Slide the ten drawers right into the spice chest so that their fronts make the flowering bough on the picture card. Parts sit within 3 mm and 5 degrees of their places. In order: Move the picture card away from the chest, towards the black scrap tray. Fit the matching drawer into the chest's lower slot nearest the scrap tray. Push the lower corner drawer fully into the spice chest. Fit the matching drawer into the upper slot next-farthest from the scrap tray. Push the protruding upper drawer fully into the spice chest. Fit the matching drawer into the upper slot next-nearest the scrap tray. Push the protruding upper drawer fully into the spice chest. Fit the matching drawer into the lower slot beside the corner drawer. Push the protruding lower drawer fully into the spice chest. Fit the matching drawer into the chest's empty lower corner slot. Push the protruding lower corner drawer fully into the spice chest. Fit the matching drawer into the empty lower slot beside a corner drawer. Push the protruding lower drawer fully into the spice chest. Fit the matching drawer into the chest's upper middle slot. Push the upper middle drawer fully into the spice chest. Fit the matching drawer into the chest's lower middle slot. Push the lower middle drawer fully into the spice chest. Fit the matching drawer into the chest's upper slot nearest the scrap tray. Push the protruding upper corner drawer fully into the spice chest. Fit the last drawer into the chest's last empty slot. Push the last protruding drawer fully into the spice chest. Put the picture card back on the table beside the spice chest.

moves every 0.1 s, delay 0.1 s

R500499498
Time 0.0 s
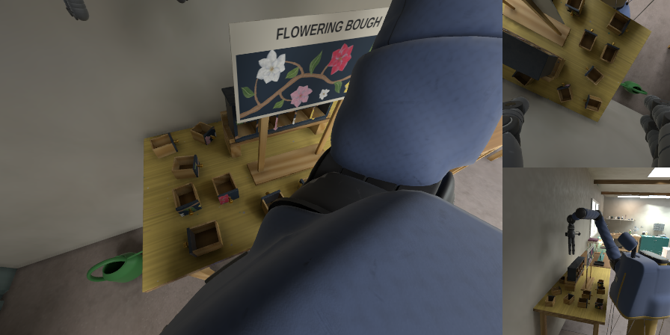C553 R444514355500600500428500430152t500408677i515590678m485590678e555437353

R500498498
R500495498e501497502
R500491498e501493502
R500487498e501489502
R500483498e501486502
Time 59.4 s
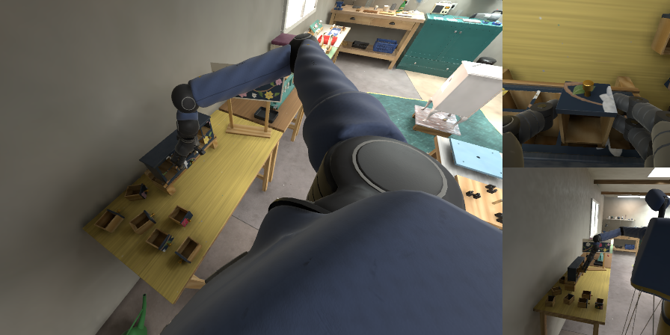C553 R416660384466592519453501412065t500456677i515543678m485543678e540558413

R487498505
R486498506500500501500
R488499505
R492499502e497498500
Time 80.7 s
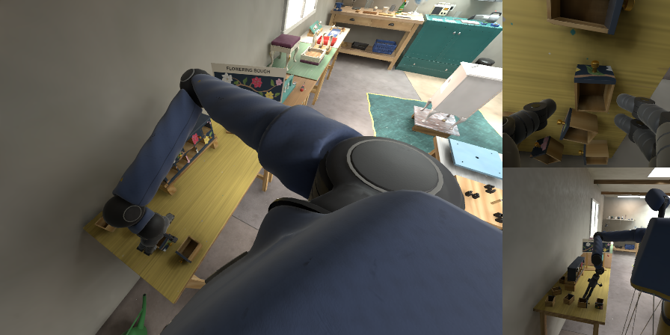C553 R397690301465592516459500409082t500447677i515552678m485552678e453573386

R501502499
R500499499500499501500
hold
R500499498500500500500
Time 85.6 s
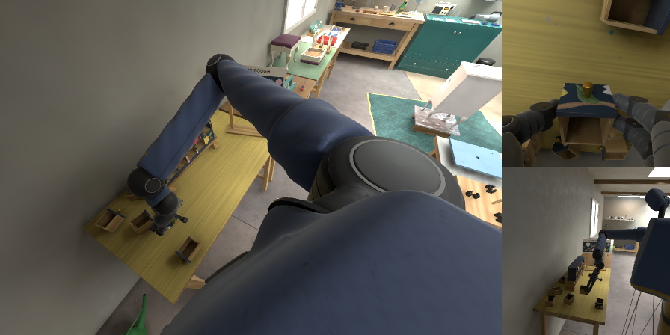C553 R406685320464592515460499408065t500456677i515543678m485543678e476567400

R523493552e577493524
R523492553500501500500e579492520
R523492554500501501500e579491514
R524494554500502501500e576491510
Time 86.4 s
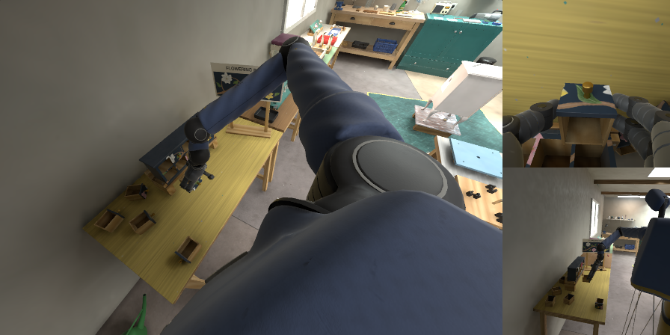C553 R425681367465592516456499410065t500456677i515543678m485543678e537560413

R521494554e553493495
R523494554500501500500e550493493
R525494553500502501500e549495491
R525494551e543496490
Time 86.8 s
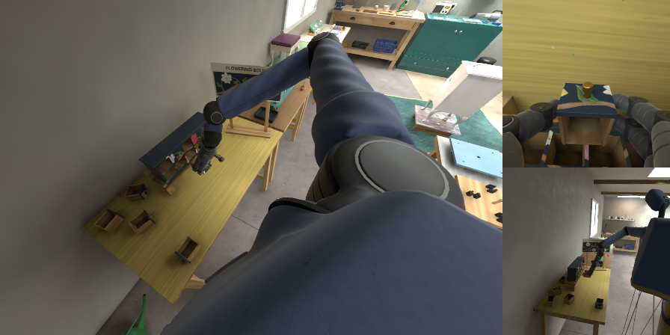C553 R433679388465592516455499411065t500456677i515543678m485543678e559556411

R518494546501501500500
R507495539
R495497526
R490498515
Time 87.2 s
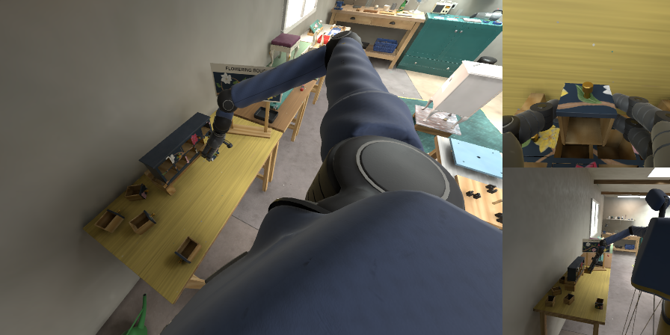C553 R441678411465592517453498412065t500456677i515543678m485543678e571555408

R492498505
hold
hold
hold
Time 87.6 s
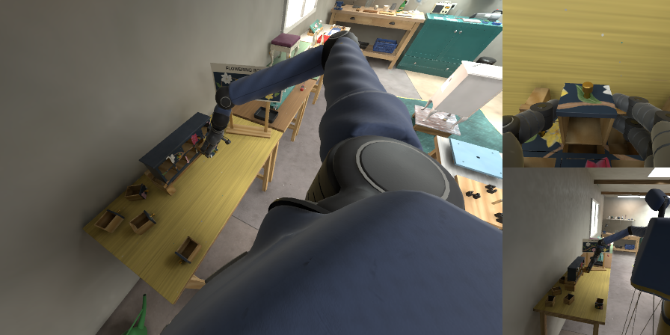C553 R439678416465592517453499412065t500456677i515543678m485543678e569555409

R500498499
hold
hold
hold
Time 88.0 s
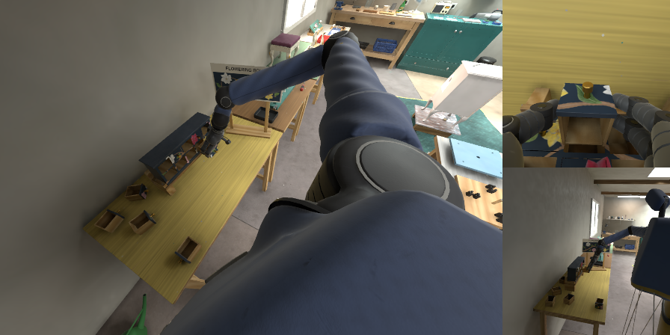C553 R439678416465592517453499412065t500456677i515543678m485543678e569555409

R499498498500500501500
R497498498
R495498500500501501500
R493498502
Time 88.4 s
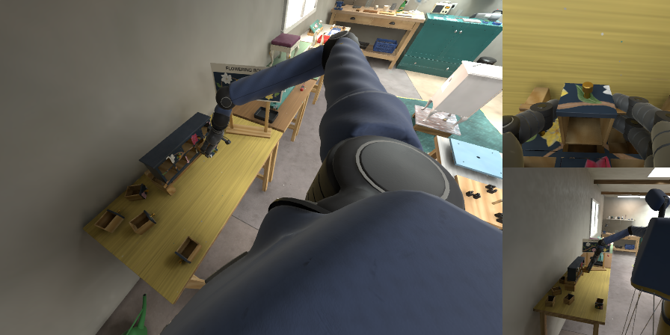C553 R438678416464592517453498412065t500456677i515543678m485543678e569555409

R492498503
R491498503
R490498503
R488498504
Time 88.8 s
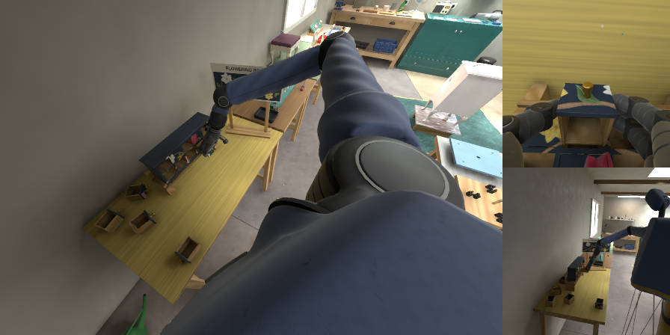C553 R435678417464592517452498412065t500456677i515543678m485543678e566556410

R486498506e485498503
R485498506
R487497505
R491497503
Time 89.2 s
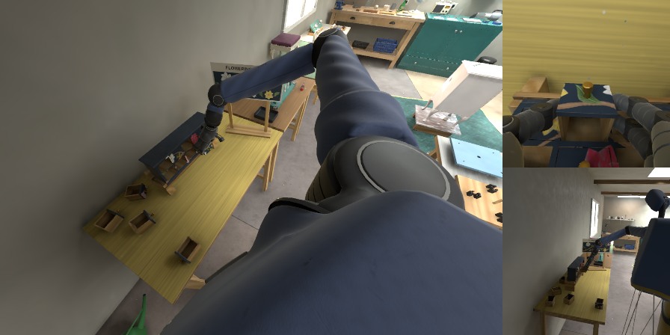C553 R429677420464592517452498412065t500456677i515543678m485543678e560554411

hold
R499498499
hold
Rt500512498m500490498
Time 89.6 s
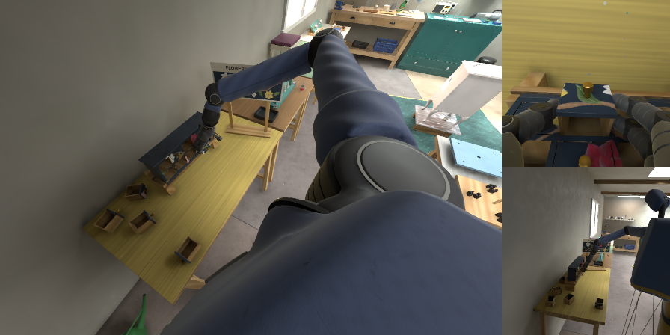C553 R427677422464592517452498412065t500456677i515543678m485543679e558554411

Rt500509499i500493499m500492499
Rt500503500i500498500m500497500
Rt500499500i500501500m500501500
Rt500498500i500502500m500502500
Rt500497500i500503500m500504500
Rt500496500i500504500m500504500
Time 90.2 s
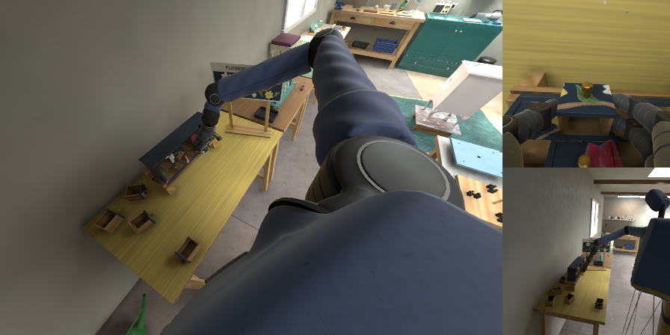C553 R427677422464592517452498412069t500453677i515545678m485545679e558554411

Rt500496500i500505500m500504500
hold
Ri500502500
hold
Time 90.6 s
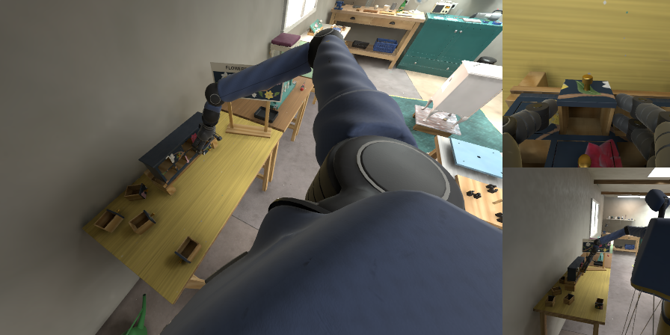C553 R427677422464592517452498412077t500449677i515549678m485549679e558554411

R501499498
R506499495
R513500492500500499500
R522503488500500497500
R528507485499499496500
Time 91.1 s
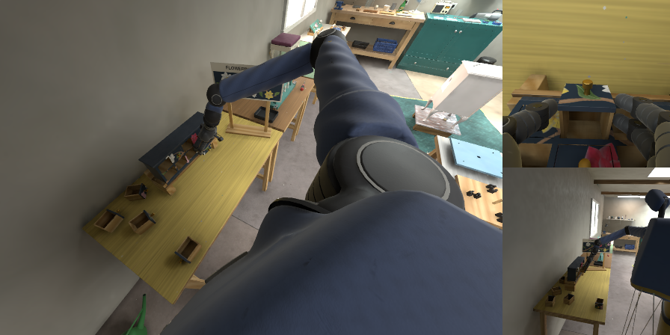C553 R430677420465592517452498412077t500449677i515549678m485549679e561554411

R532508491499499496500e520500496
R533507500499500497500e523498495
R527506511
R520506518500500499500
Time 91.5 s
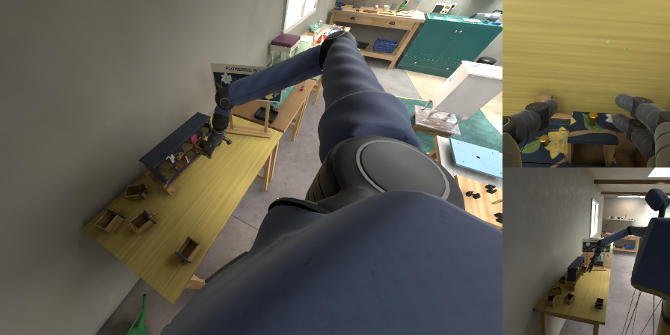C553 R443682418469594516453500412077t500449677i515549678m485549679e569555409

R507502518
R496499514
R487496510
R482494509
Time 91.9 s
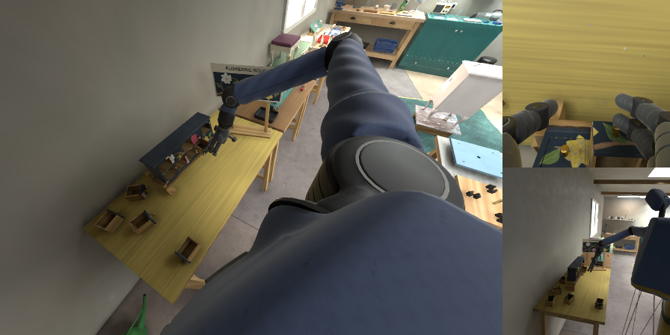C553 R446683425470594516453500412077t500449677i515549678m485549679e571556408

R480493509
R481493509m500500499
R484495507e485498504
R488497504e487498503
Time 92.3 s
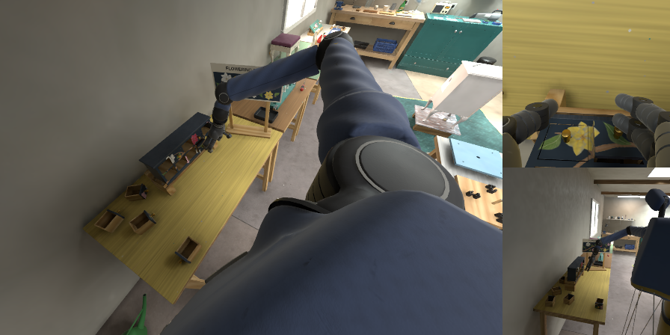C553 R439682430470594516453500412077t500449677i515549678m485549678e564555410

R492498503
R495498501
R501498497
R506498495m500500501
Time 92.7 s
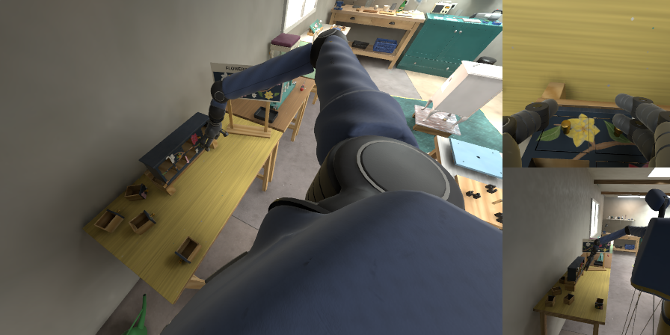C553 R436681431470594516453500412077t500449677i515549678m485549677e560554411

hold
R502498497
R501498498
hold
